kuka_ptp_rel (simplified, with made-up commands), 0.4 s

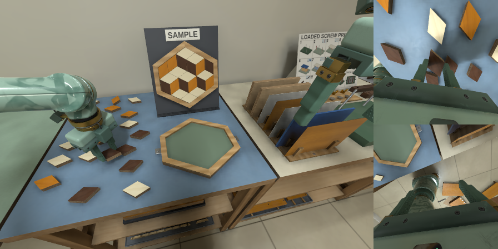R joints 151 60 -94 121 -103 136 -164, 379 -256 280, 0 0 -100, 0 -100 0, 110. L joints 128 46 -119 110 126 -88 149, 511 226 50, -1 1 -100, 90 -44 -1, 37. Torso joints 184. Base. Camera 222 -5 421, 73 -5 -68, -7 -100 0

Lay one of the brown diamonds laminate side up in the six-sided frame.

R: PTP_REL {A1 0.00, A2 -0.07, A3 0.04, A4 0.00, A5 0.03, A6 0.00, A7 0.07}
L: PTP_REL {A1 -0.76, A2 -7.90, A3 4.28, A4 -1.72, A5 2.78, A6 -1.71, A7 -7.45}
L: GRIP(27.3)
